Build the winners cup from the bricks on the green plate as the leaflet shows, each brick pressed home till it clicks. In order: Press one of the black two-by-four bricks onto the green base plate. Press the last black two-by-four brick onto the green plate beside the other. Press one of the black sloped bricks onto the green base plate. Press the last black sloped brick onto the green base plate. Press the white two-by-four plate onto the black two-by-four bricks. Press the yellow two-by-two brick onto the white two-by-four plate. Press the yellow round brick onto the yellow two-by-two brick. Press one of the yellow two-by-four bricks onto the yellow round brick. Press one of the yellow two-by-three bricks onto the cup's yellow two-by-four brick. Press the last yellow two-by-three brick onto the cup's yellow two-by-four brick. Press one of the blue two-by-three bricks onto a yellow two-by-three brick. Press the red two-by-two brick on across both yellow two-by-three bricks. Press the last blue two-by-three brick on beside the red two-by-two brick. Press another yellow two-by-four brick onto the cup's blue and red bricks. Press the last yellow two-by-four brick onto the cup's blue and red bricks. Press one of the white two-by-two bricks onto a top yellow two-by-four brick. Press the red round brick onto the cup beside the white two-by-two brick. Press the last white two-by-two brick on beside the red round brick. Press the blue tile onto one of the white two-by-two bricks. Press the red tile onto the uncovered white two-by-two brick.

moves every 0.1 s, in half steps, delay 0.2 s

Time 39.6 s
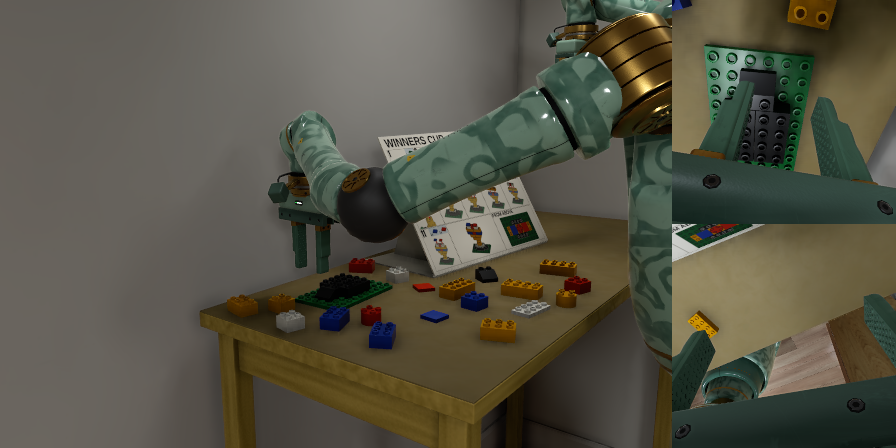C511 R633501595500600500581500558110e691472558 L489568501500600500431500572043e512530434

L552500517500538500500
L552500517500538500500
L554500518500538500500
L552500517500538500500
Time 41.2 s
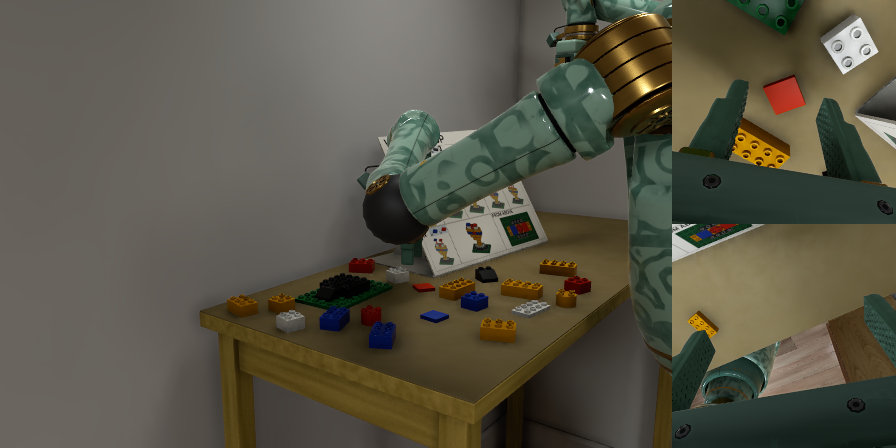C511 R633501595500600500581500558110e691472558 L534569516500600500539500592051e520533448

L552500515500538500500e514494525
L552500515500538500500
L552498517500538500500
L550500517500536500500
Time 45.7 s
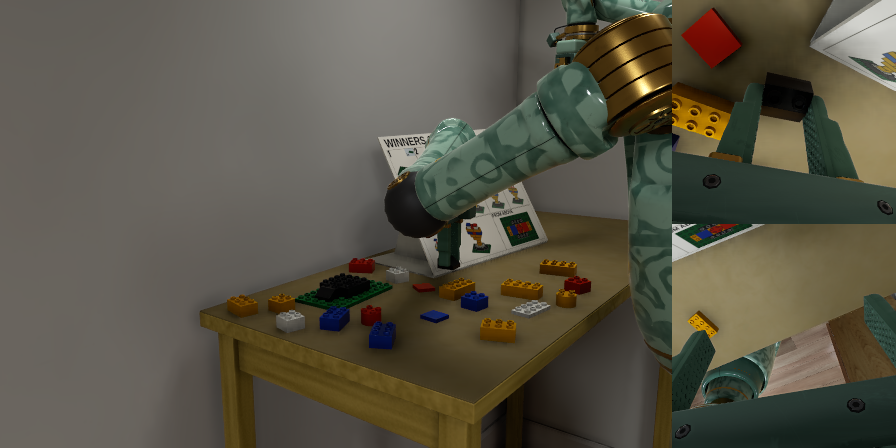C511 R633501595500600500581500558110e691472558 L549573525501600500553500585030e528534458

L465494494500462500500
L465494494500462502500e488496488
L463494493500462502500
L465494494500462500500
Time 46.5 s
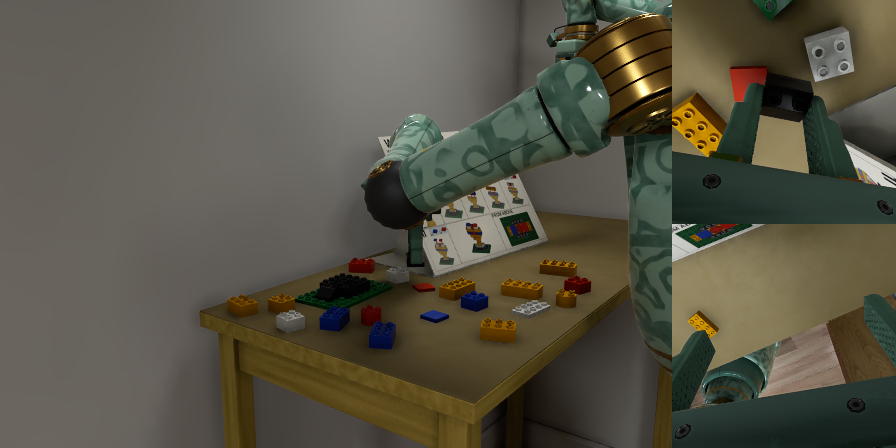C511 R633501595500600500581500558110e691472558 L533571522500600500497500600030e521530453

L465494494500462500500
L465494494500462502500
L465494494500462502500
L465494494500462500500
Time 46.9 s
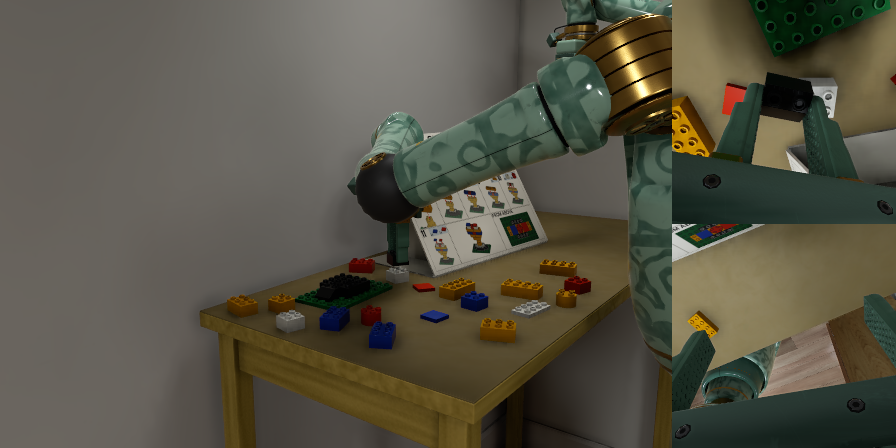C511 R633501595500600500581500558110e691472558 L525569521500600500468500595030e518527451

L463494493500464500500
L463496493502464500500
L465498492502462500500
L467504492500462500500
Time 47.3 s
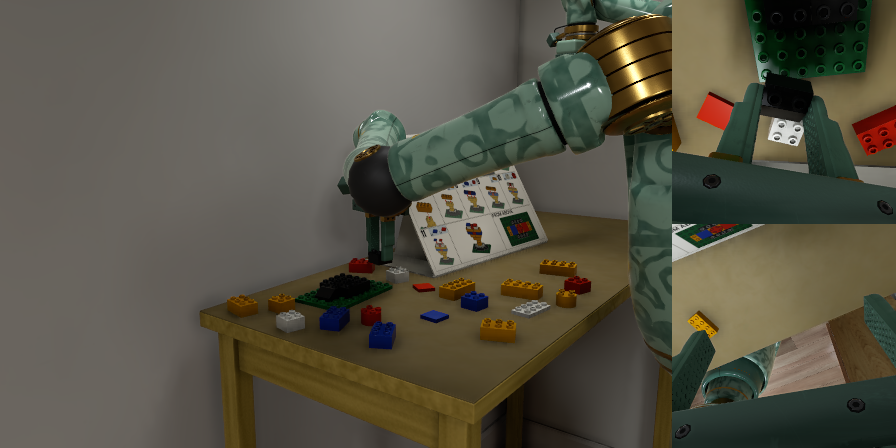C511 R633501595500600500581500558110e691472558 L517568520500600500443500582030e515524449

L472512495500464500500
L482516497500474500500
L492516499
L498512500500498502500e506512501
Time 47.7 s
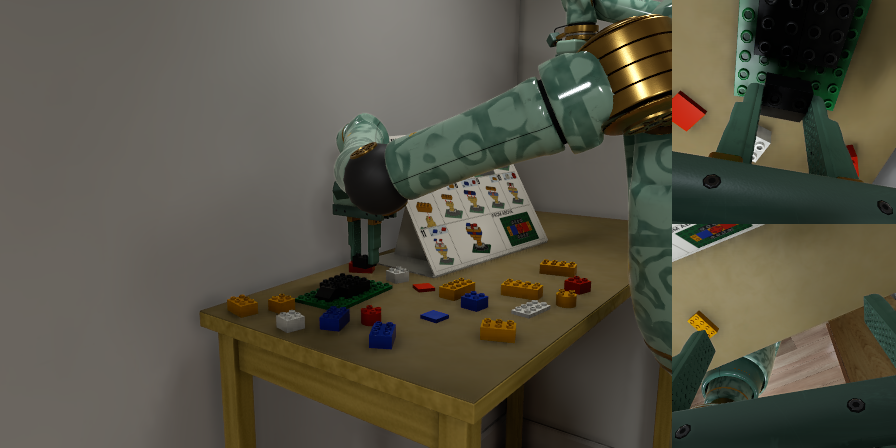C511 R633501595500600500581500558110e691472558 L511570519500600500422500563030e514523447

Le506510501
hold
L502498498
hold
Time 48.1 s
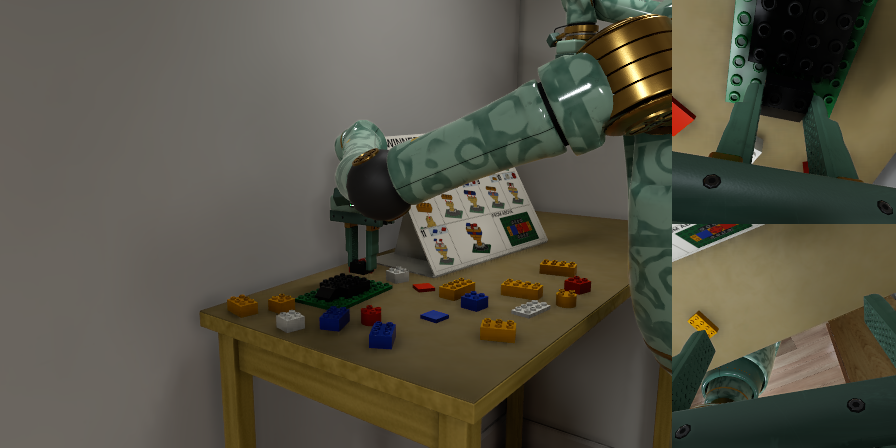C511 R633501595500600500581500558110e691472558 L510572519500600500421500561030e515525447

L500502500
L498506500498500500500
L498508500
L500510500
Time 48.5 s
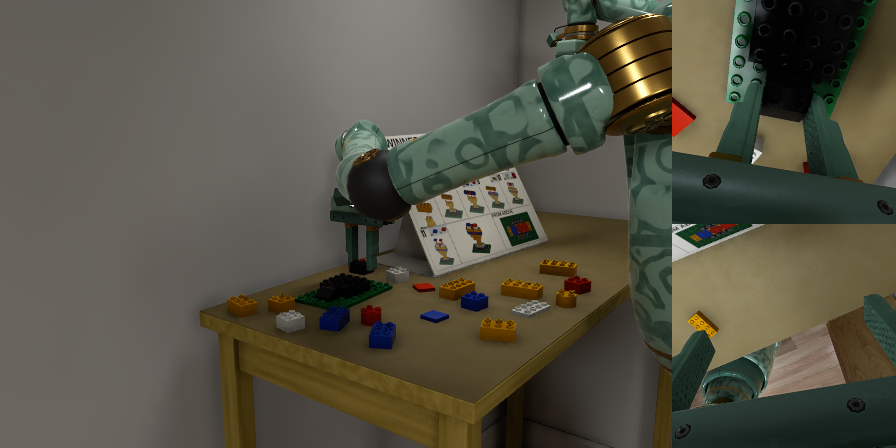C511 R633501595500600500581500558110e691472558 L510573519500600500421500561030e515525447

L500510498
L499510496
L497510495
L498510498
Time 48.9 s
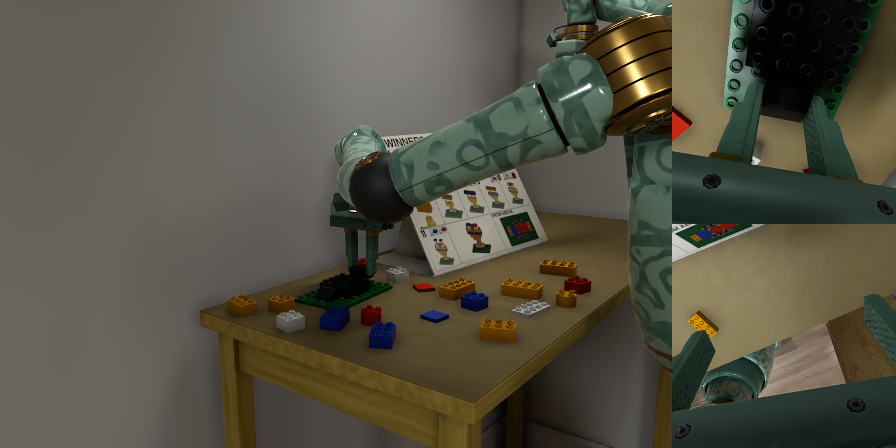C511 R633501595500600500581500558110e691472558 L510575519500600499421501561030e516526448

L500508498
L500508500
L500508500
L500508498
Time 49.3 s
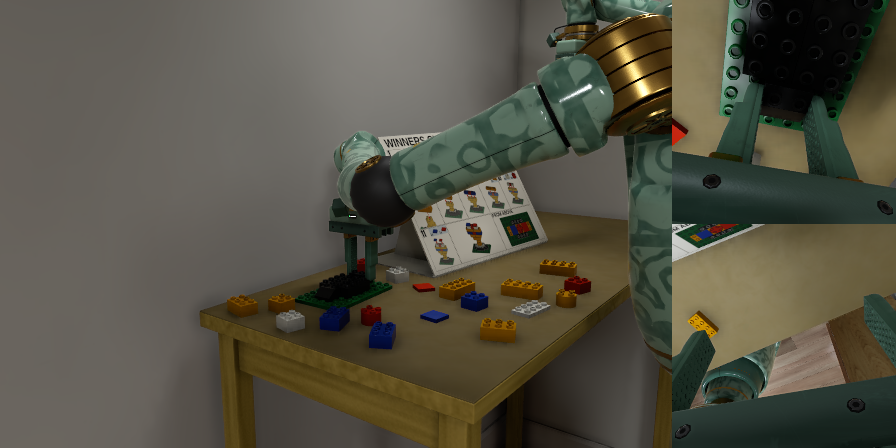C511 R633501595500600500581500558110e691472558 L509578518500600499421500561030e516527447

L501512496498500500500
L501516496
L501518496
L501522496498500500500
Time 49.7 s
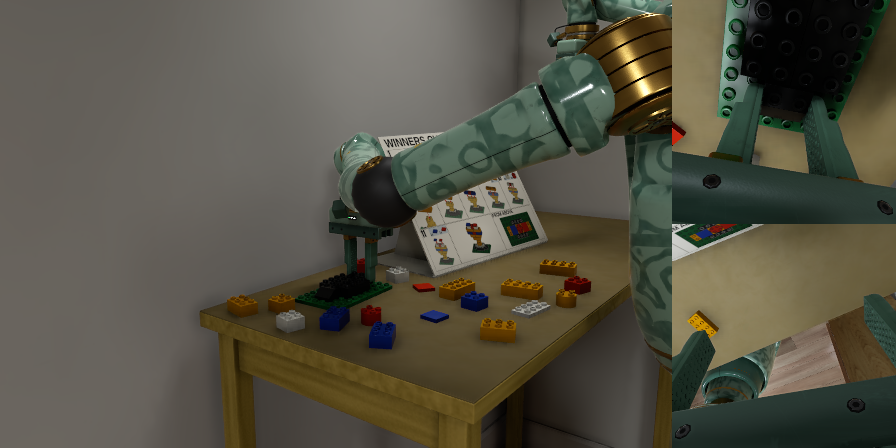C511 R634501595500600500581500558110e691472558 L509578518500600499421500561030e516528447

L499520496
hold
hold
L501510496
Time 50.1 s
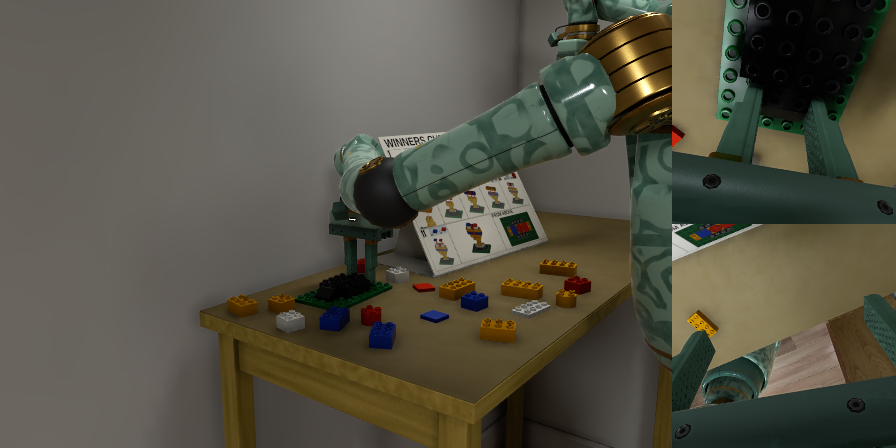C511 R634501594500600500581500558110e691472558 L509579518500600499421500561030e517528447

L500502498498500500513
L502500498
hold
hold
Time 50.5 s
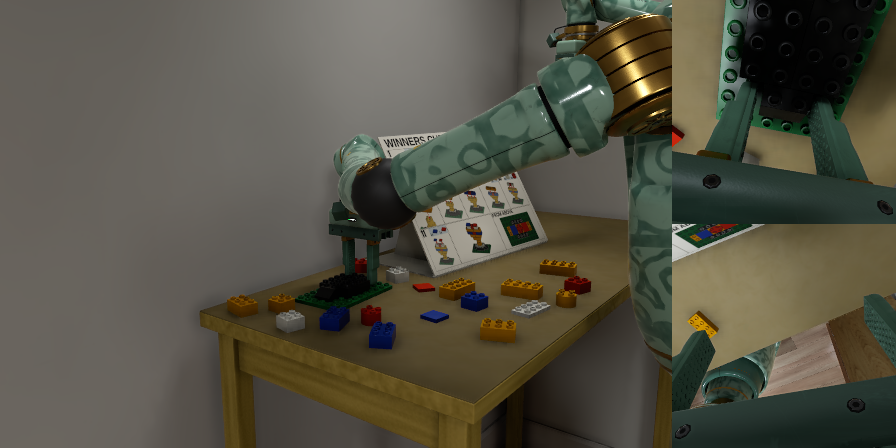C511 R633501595500600500581500558110e691472558 L509579518500600499421500561043e516528447

L500494498
L500482500
L502470498
L514468490
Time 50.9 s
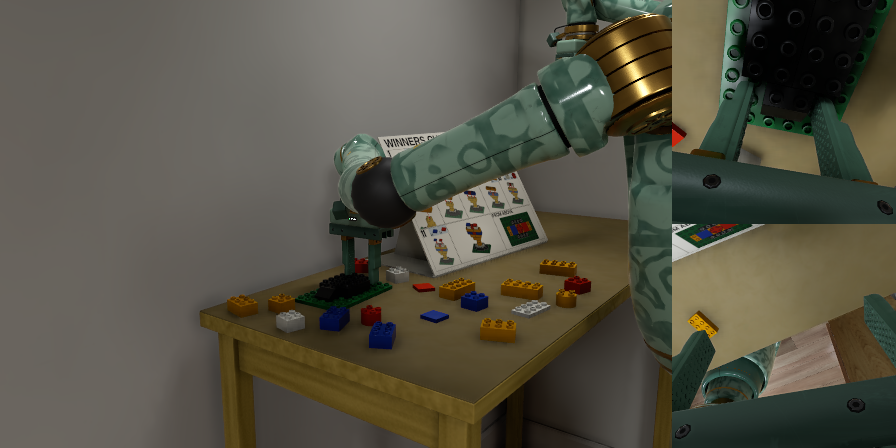C511 R633501595500600500581500558110e691472558 L509578518500600499421501561043e516528447

L529474483502504500508
L552482473500506500500
L569490463500506500500
L585496456500508498500
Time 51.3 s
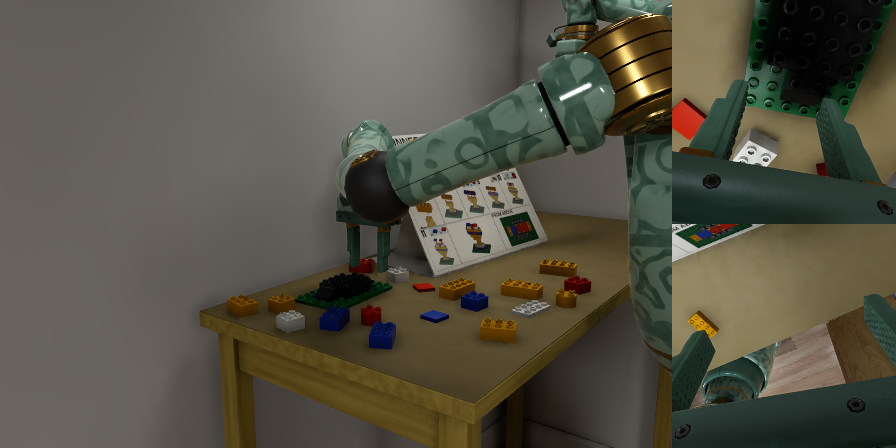C511 R633501595500600500581500558110e691472558 L514572516499600500422500562051e514526445

L594496450500508498500
L599496446498508498500
L599498446498508498500e500506490
L600498449498510498500e502508498
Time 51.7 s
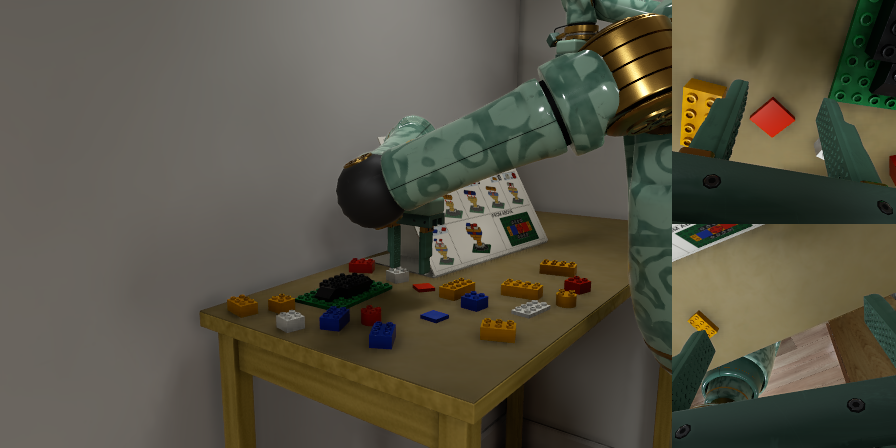C511 R633501595500600500581500558110e691472558 L533571506499600500425499567051e512526439

L601496447500510498500e505504507
L598494448500508498500e506502513
L598496448498508498500e512502524
L590498453498508500500e515502531
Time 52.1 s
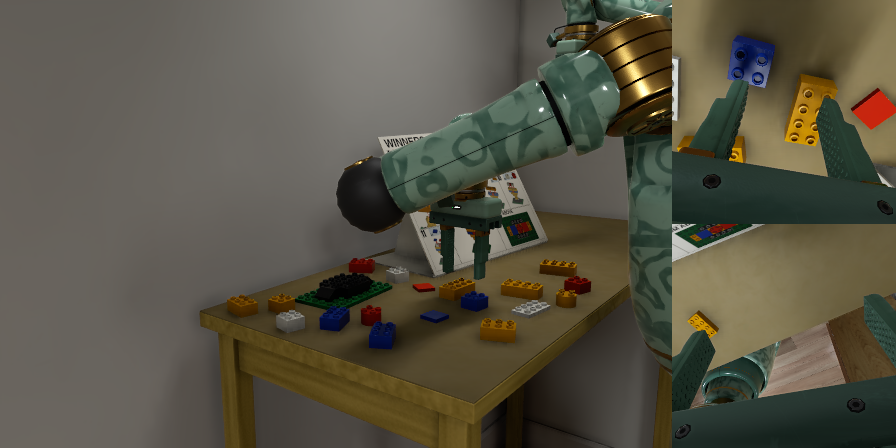C511 R633501595500600500581500558110e691472558 L554570495499600501430499571051e511527438

L576500461500508500500
L560506470500506498500
L545512477
L525514486498502498500
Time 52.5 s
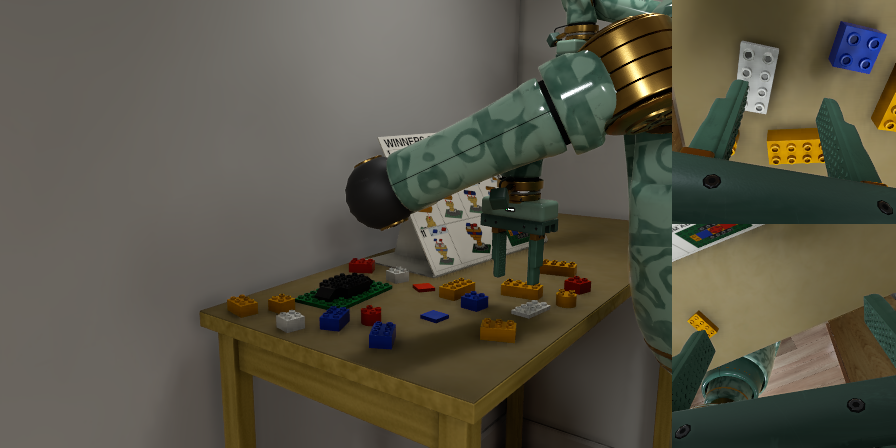C511 R634501595500600500581500558110e691472558 L572570486499600501434499575051e514527443

L509512495
L502508498500502500500
hold
hold
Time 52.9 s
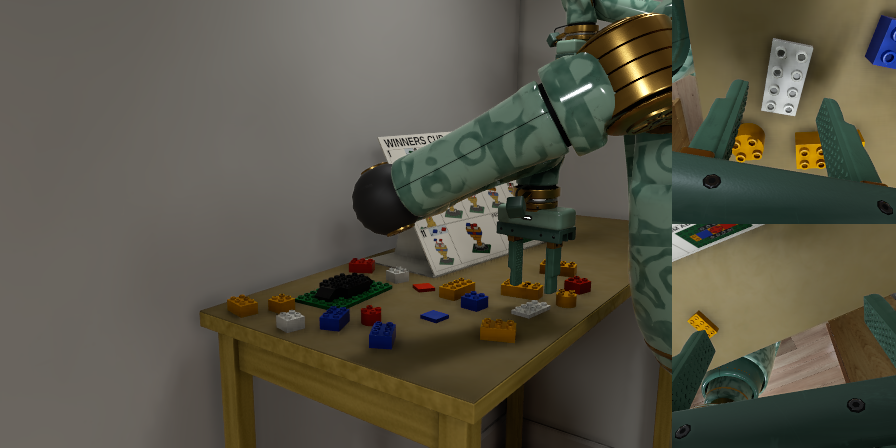C511 R633501595500600500581500558110e691472558 L576573484500600500435500576051e517530445

hold
L500510500500496500500
L500522500500492500500
L500532500500494500500
L500534500500496500500e512534480
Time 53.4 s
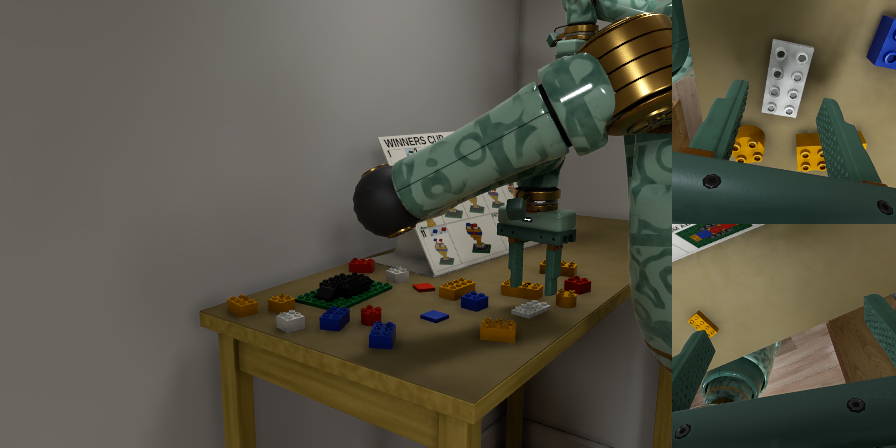C511 R633501595500600500581500558110e691472558 L576574484500600500435500576051e517531445

L500526500e509528483
L500514500
hold
hold
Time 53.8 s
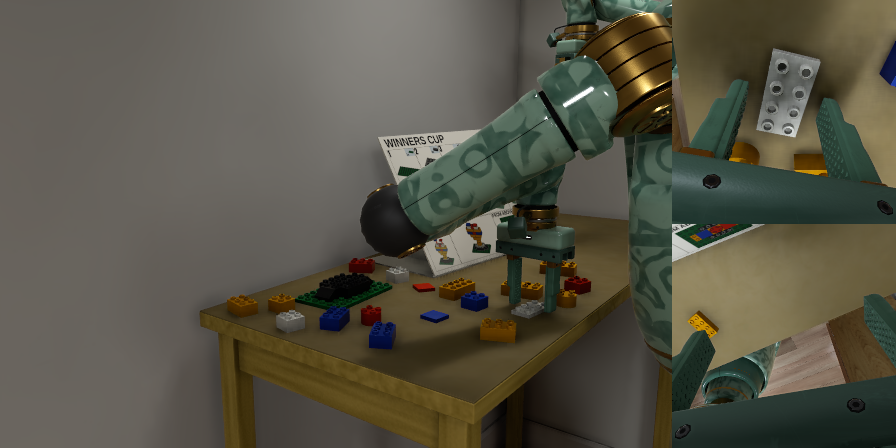C511 R633501595500600500581500558110e691472558 L576581484500600500432500573051e519537441

L500500500502500500460
L500500500502500500460
L500500498500500500460
L500498498500500500490
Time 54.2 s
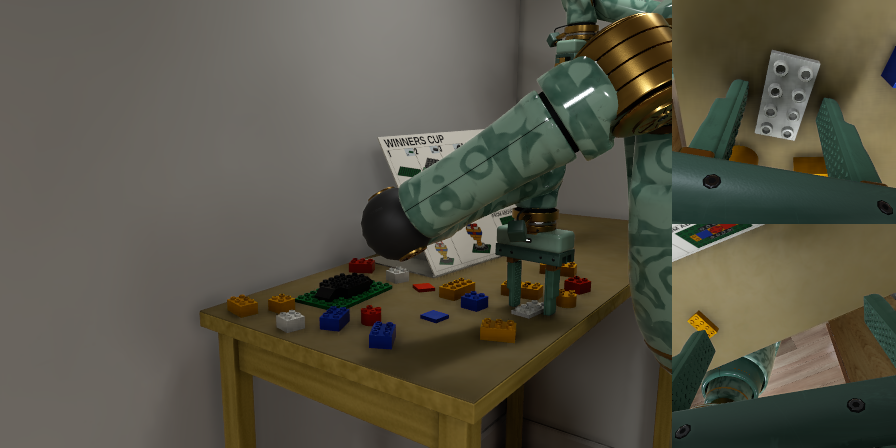C511 R633501595500600500581500558110e691472558 L576582484500600500432500573042e519537441

L500496500500500500490
L498484500500500500490
L496472501
L485468503500498500500
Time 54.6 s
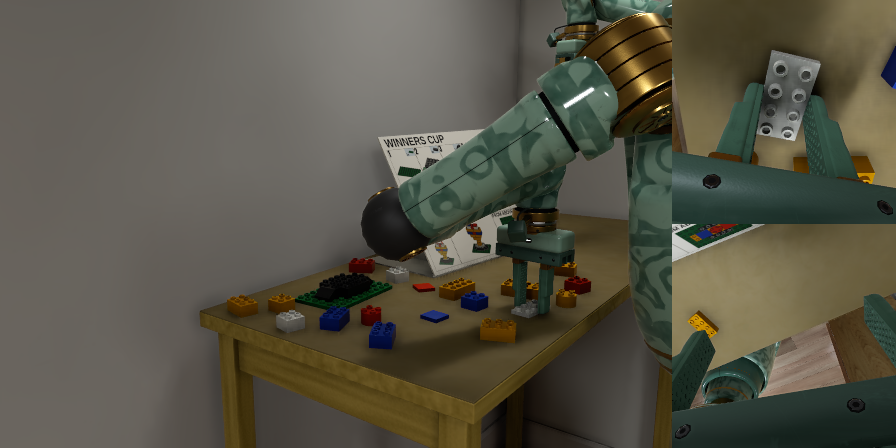C511 R633501595500600500581500558110e691472558 L576581484500600500432500574030e519537441

L472470509
L457476515500496500500
L444480519500496500500
L429484522500496500500e479486468
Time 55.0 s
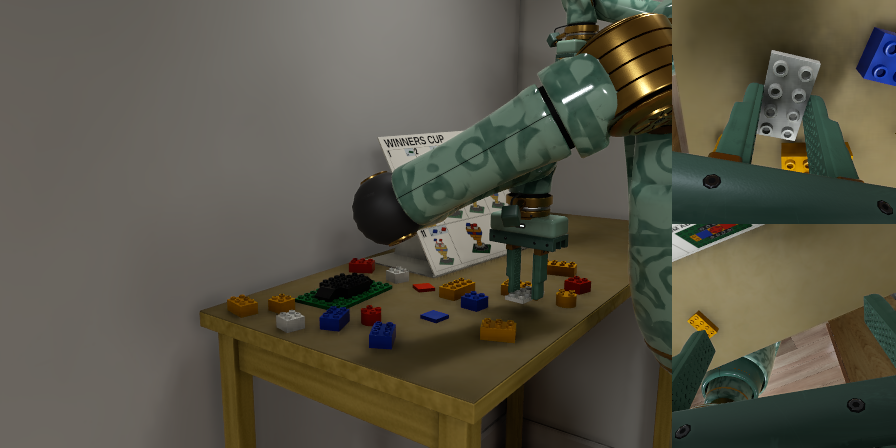C511 R633501595500600500581500558110e691472558 L573575485500600501431500573030e516532442

L416488528500494500500e482490466
L407490532500494500500e483488469
L401490533500494502500e486488473
L398490535500494502500
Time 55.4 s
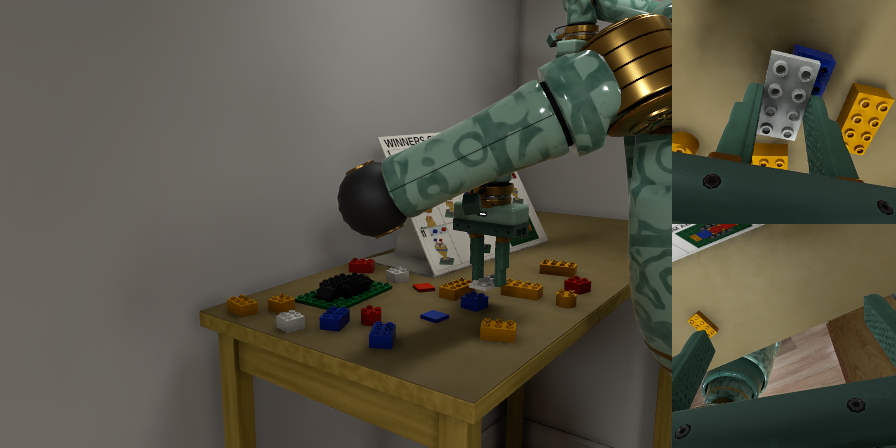C511 R633501595500600500581500558110e691472558 L558572490501600500429500570030e511528436

L398490535502492502500
L398490535502492502500
L396490535502494502500
L400488535502494502500
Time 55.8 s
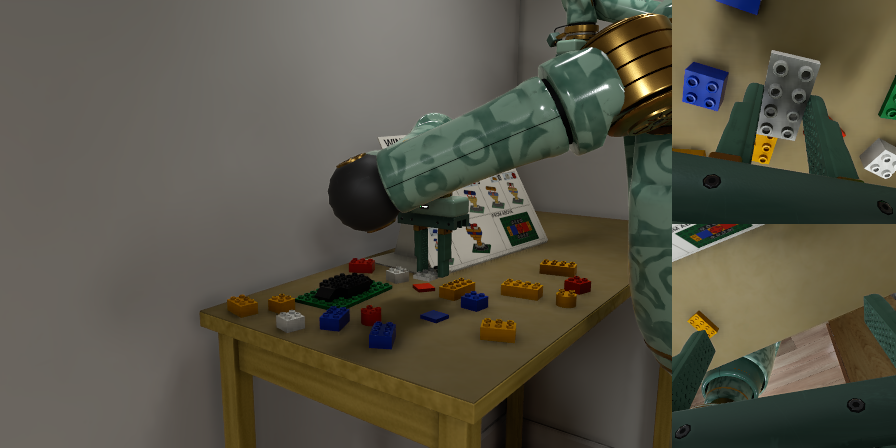C511 R633501595500600500581500558110e691472558 L536570497501600500425501567030e509525431

L405490534502494502500
L418494528500494502500
L433498523e508502522
L452508518502498502500
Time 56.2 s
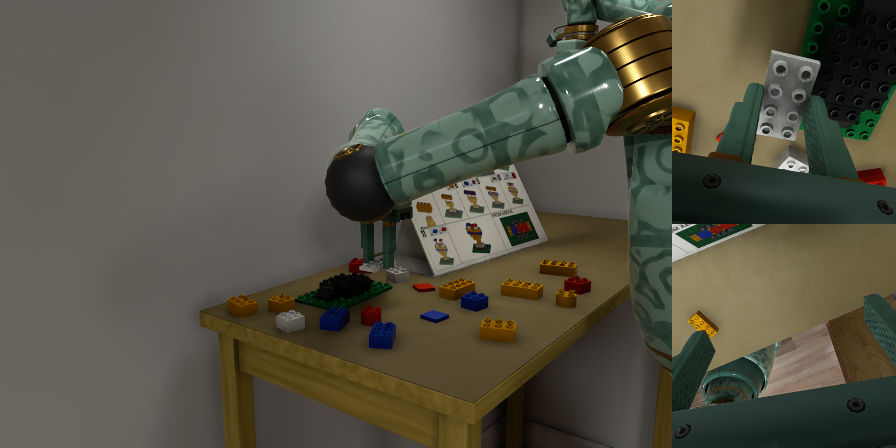C511 R633501595500600500581500558110e691472558 L514567505501600500422500563030e508523433

L470518511502498502500
L487520506
L498516502
hold
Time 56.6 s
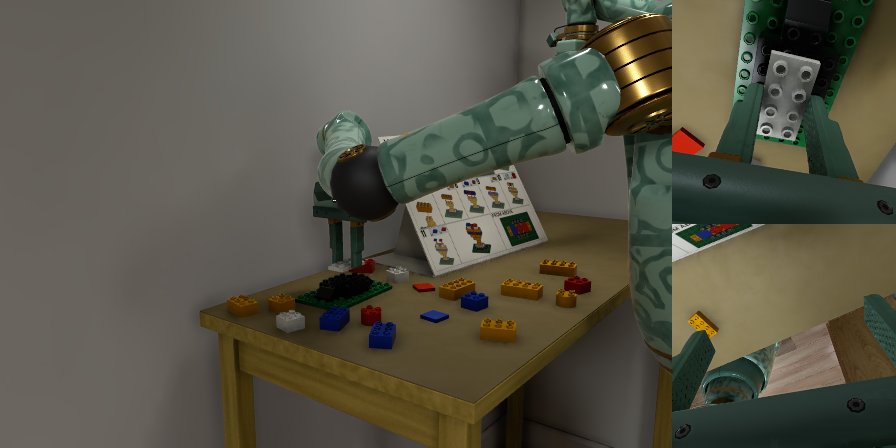C511 R633501595500600500581500558110e691472558 L502569508501600500421500561030e510523437

hold
hold
L502504500
L502508502
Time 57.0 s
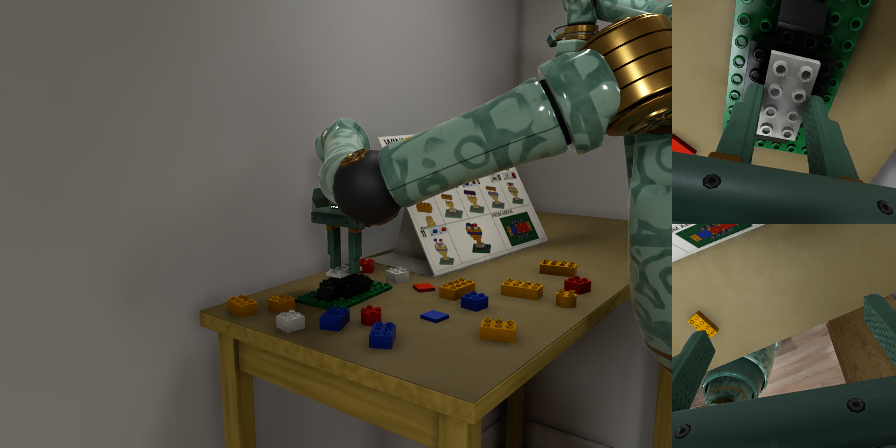C511 R633501595500600500581500558110e691472558 L502571509500600500421500561030e510525437

L502510502
L502512500
L500510498
L500506498
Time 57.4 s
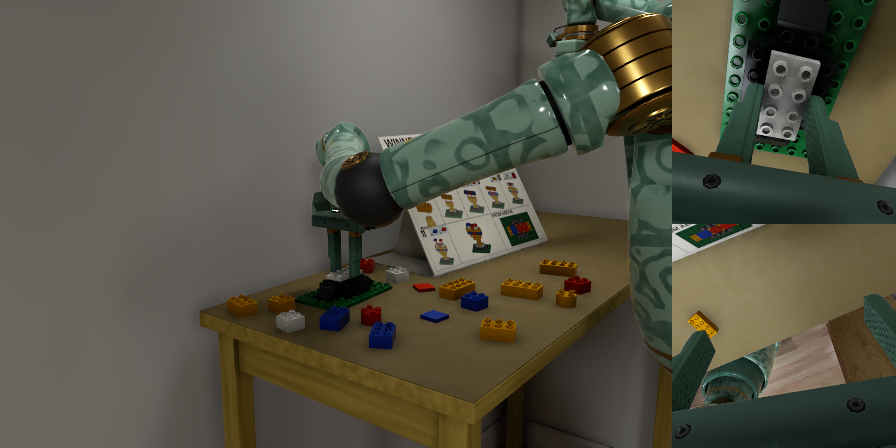C511 R633501595500600500581500558110e691472558 L502573509500600500421500561030e511525438

L500506498
L500508498
L500510498
hold
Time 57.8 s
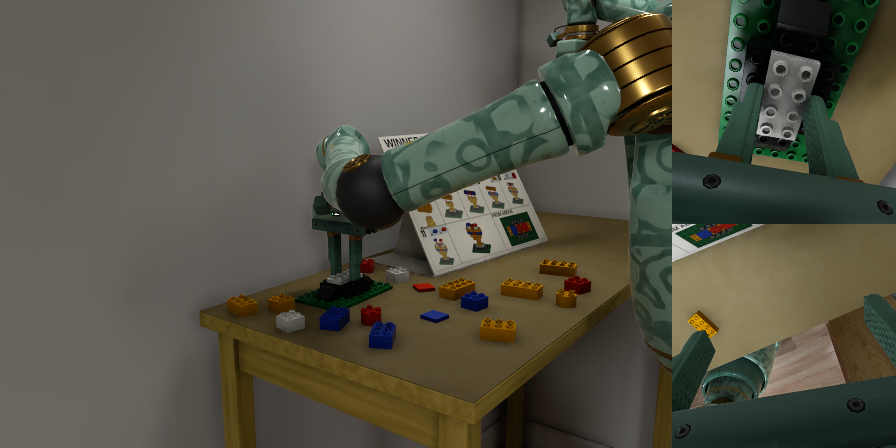C511 R634501595500600500581500558110e691472558 L502574509500600501421499561030e511526438

hold
L500504498
L500500498500500500510
L502500498500500500509
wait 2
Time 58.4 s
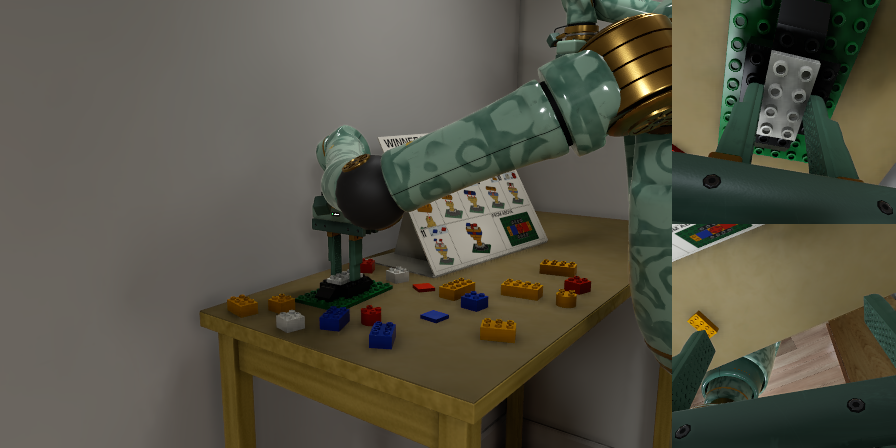C511 R633501595500600500581500558110e691472558 L502574509500600501421499561032e511526437

L500496500
L500486500
L500478498
L500484498
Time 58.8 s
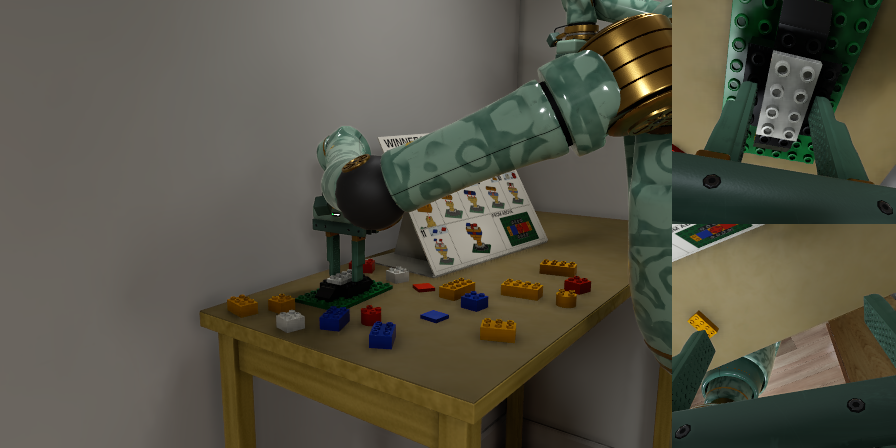C511 R633501595500600500581500558110e691472558 L502574509500600501421500561039e511526437

hold
hold
L500500500500500500472
hold
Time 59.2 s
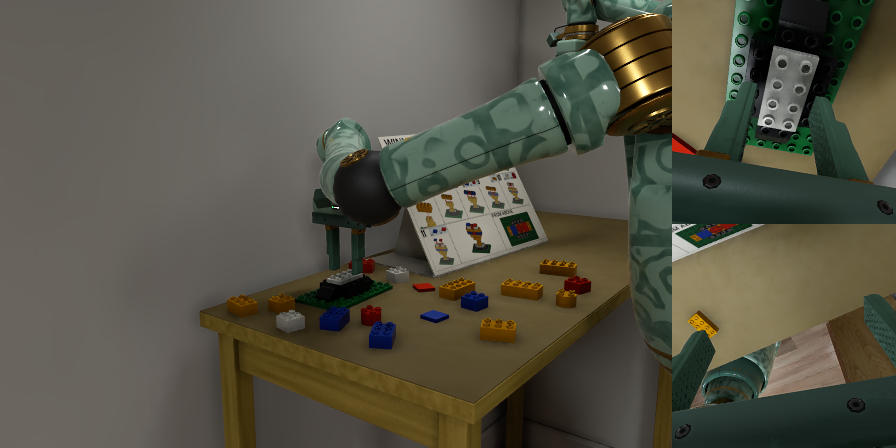C511 R633501595500600500581500558110e691472558 L502571509500600501421499561039e510525437

hold
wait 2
L500502498
L500506498
L500508498
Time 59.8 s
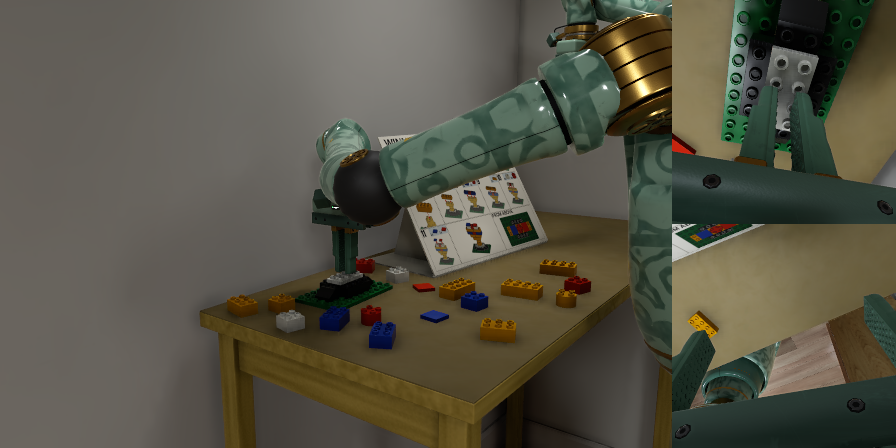C511 R633501595500600500581500558110e691472558 L502572509500600501421499561011e511525437

L500506500498500500500
L500510498
L500514498
L500516498
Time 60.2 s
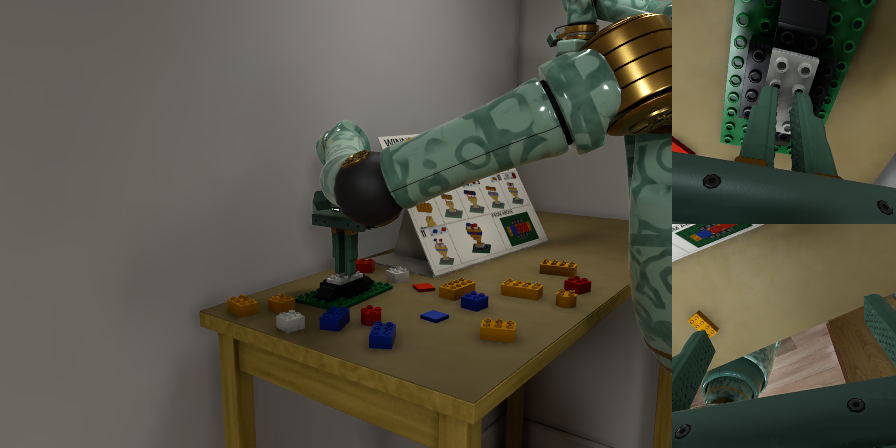C511 R634501595500600500581500558110e691472558 L502572509500600500421500561011e511525438

L500520498498500498500
L501522496
L501526496
L501530496
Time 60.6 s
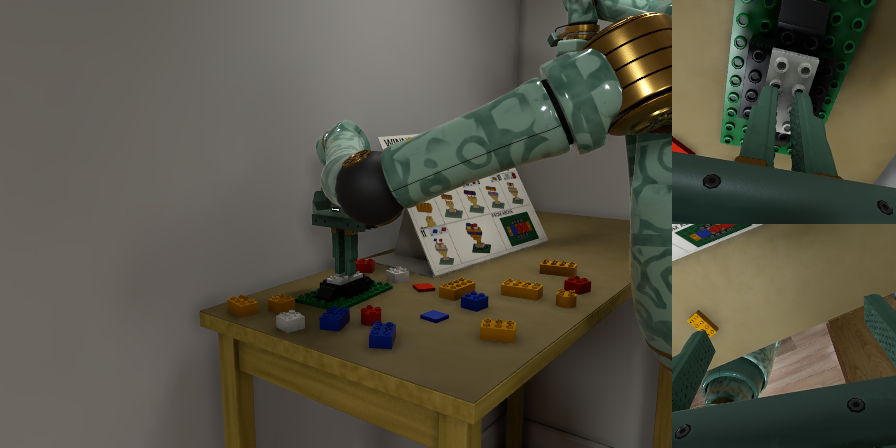C511 R634501594500600500581500558110e691472558 L502572509500600500421500561011e511525438

L501532496496500499500
L501534496
L501532494
L499534494
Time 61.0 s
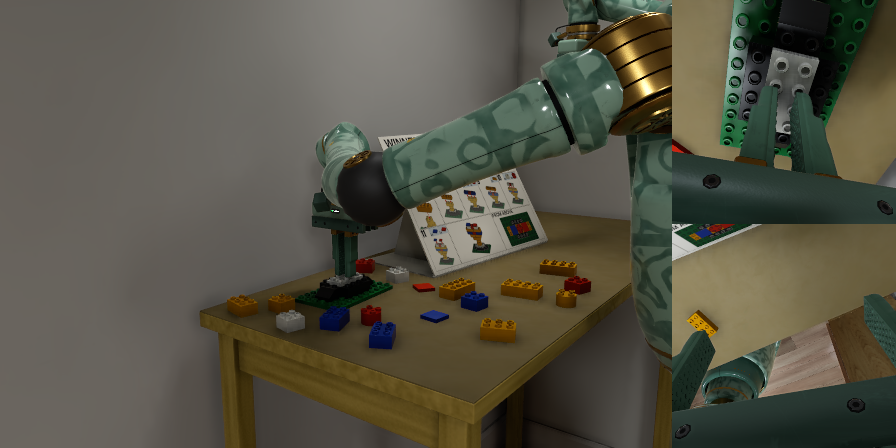C511 R634501594500600500581500558110e691472558 L502573509500600500421500561011e511525438

hold
hold
L501516496498500500500
L500500498500500500500
L499488496
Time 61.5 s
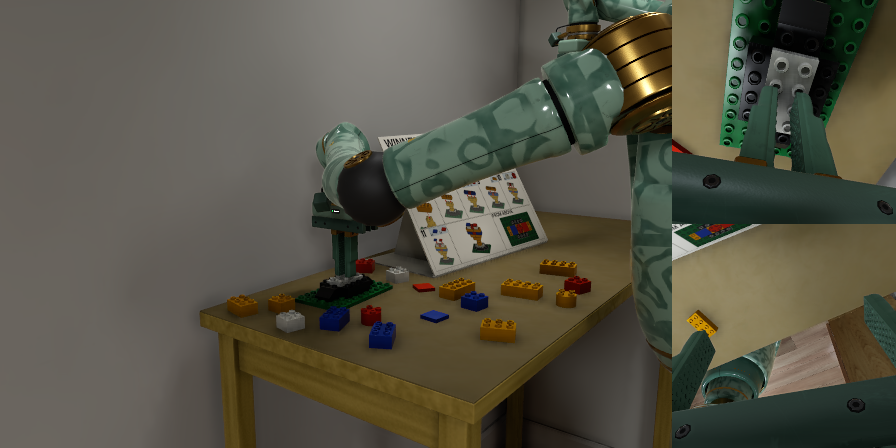C511 R634501594500600500581500558110e691472558 L502573509500600500421500561011e511525438

L493476493
L482476487500502500500
L469486478500502500540
L457494470500504500500
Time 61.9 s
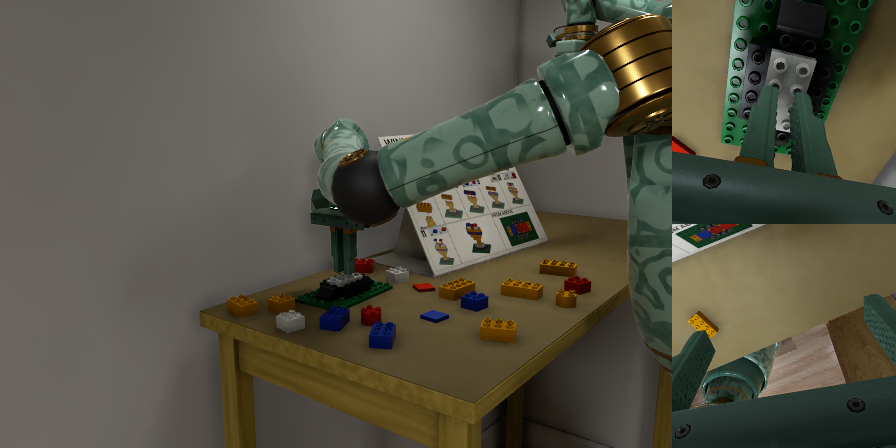C511 R633501595500600500581500558110e691472558 L501571508500600500421500561011e510524437

L447498464500504500500
L441500457500504500500
L435502454500506500500
L440504459500506500500
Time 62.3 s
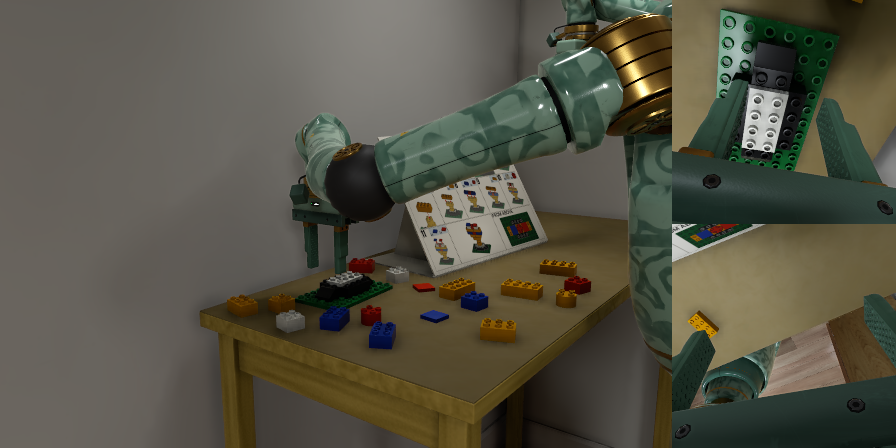C511 R633501595500600500581500558110e691472558 L492569502500600500422500563051e508522432

L451506465500504500500
L462508473
L471514479500502502500
L484516489
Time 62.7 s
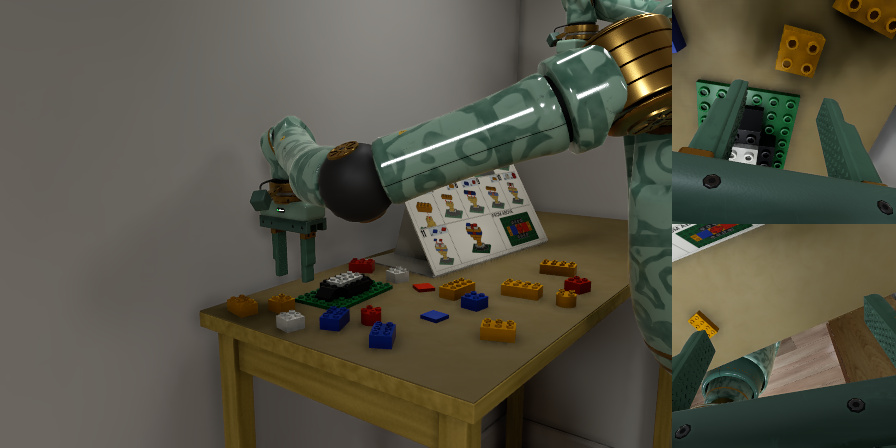C511 R633501595500600500581500558110e691472558 L480570493501600500425500566051e506522427

L495514495500502500500
L500508498
hold
hold
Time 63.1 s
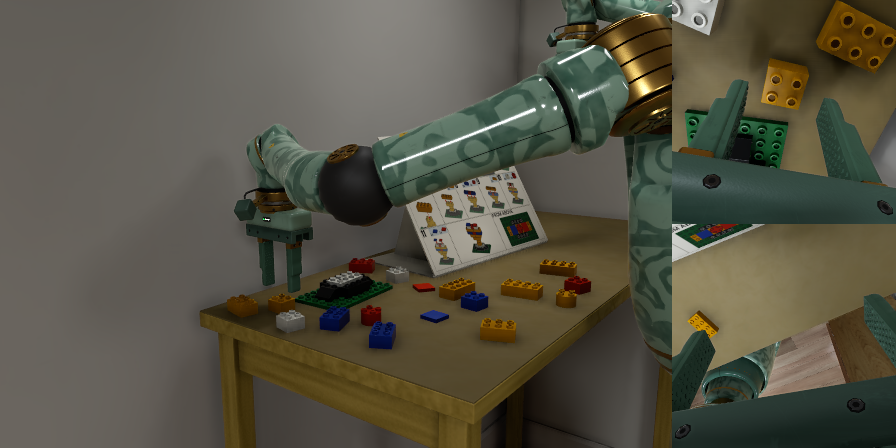C511 R633501595500600500581500558110e691472558 L475573490500600500426500567051e506522425

L500508500
L500520500
L502526500
L502528500
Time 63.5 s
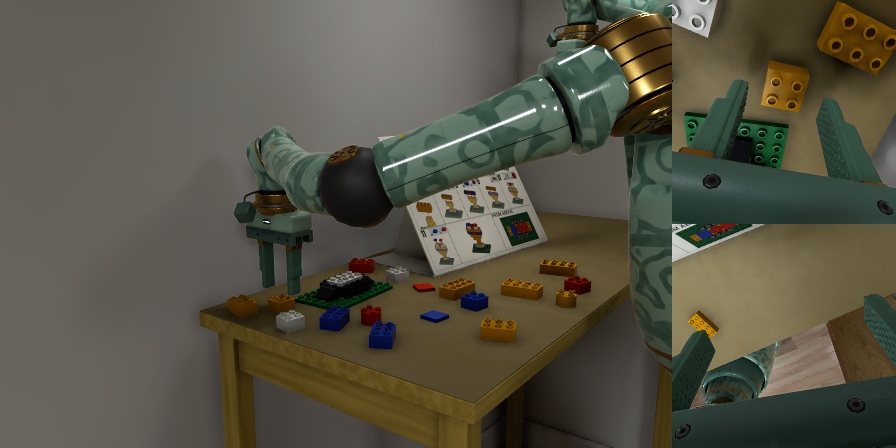C511 R633501595500600500581500558110e691472558 L475574490500600500426500567051e507523425

L500522498
L500512498
hold
hold
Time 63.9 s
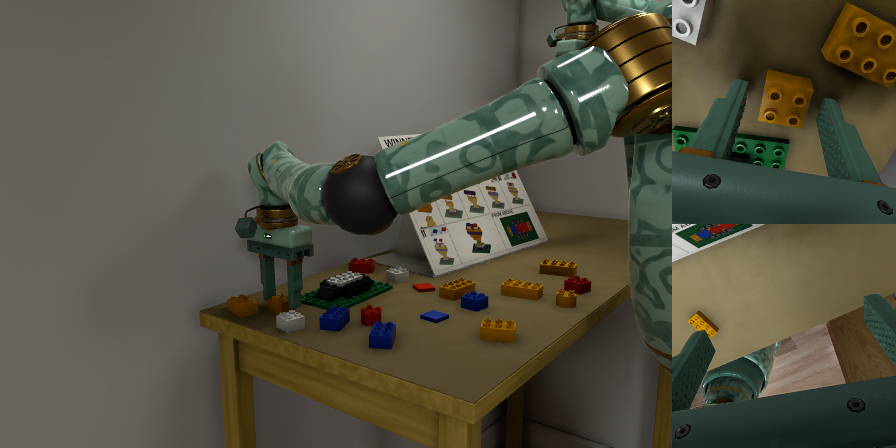C511 R633501595500600500581500558110e691472558 L475580491500600500426500567051e508525426

L500500500500498500460
L500500500500498500460
L500500500500500500460
hold
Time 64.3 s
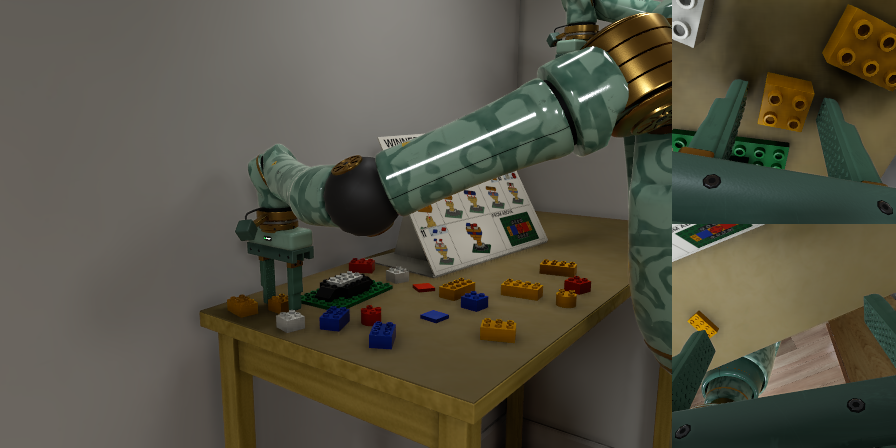C511 R633501595500600500581500558110e691472558 L475580490500600500426500567040e508526426

L502496498
L502486500
L502474500
L510468504500498500500
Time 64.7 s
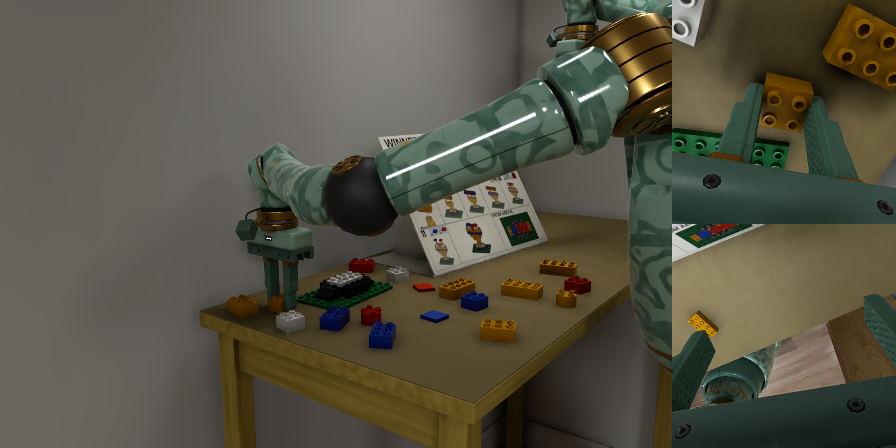C511 R633501595500600500581500558110e691472558 L476580491500600500426500567030e508526426

L515468509
L522472514500498500500
L527476517
L533478522500498500500
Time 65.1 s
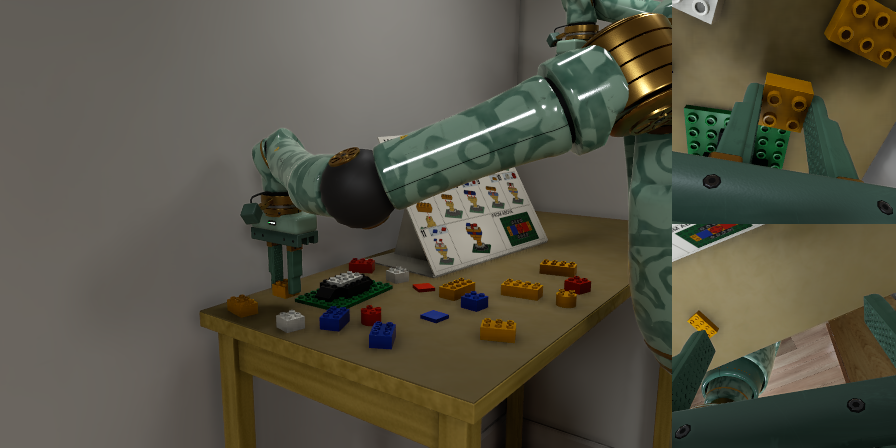C511 R633501595500600500581500558110e691472558 L478573492500600500425500566030e507523426

L536480525500496500500
L544480528
L549480533500498500500e506502523
L555482536500496498500
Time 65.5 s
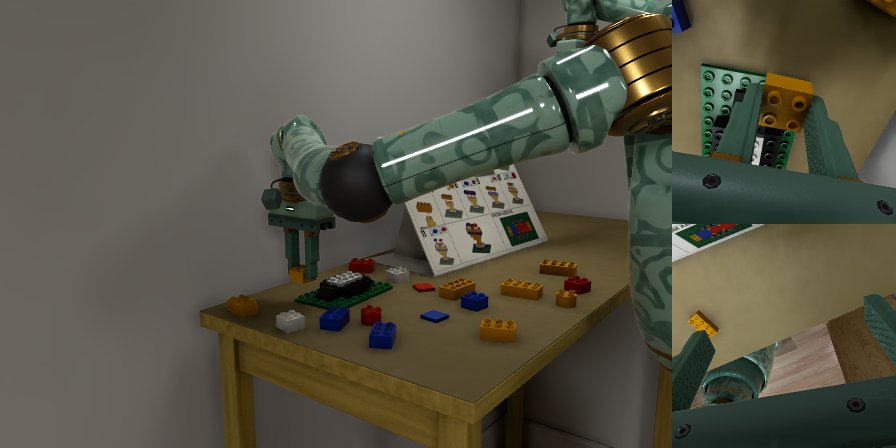C511 R633501595500600500581500558110e691472558 L485569497500600500423500564030e507522428

L553482534500496498500
L546486528500496500500
L537494523
L527504519
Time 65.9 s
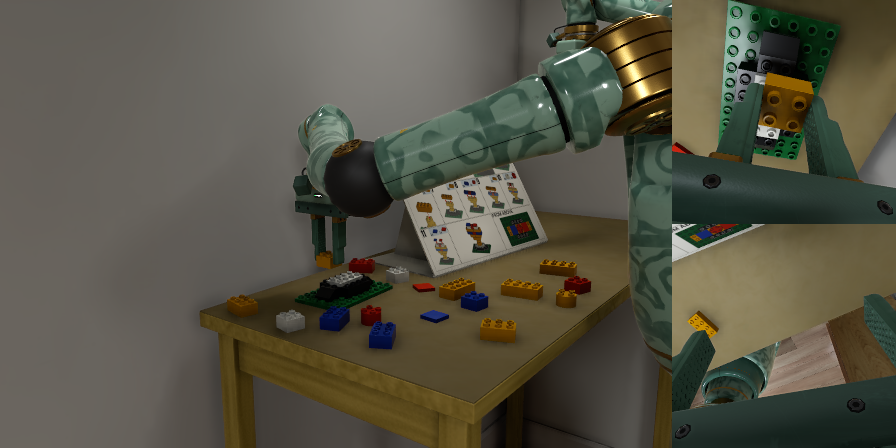C511 R633501595500600500581500558110e691472558 L496565505500600500422500562030e508521434

L520512514
L511516506500498500500
L502514500
hold
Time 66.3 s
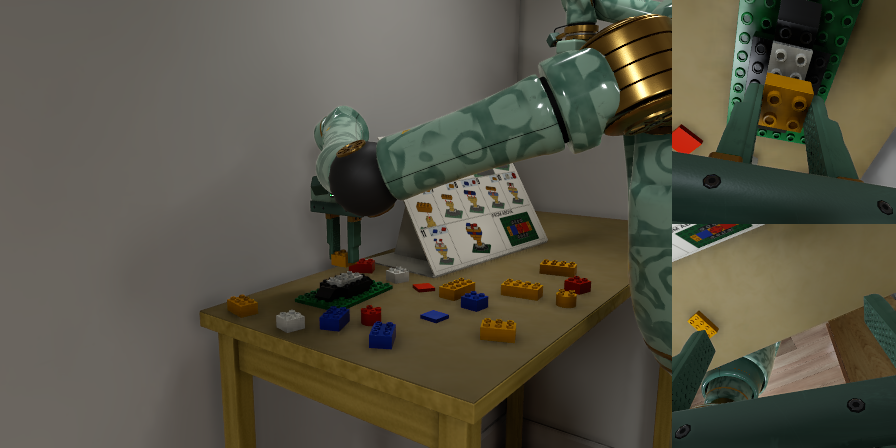C511 R633501595500600500581500558110e691472558 L502567509500600500421500562030e509522437

L500502498
hold
hold
L500502500
L500506500
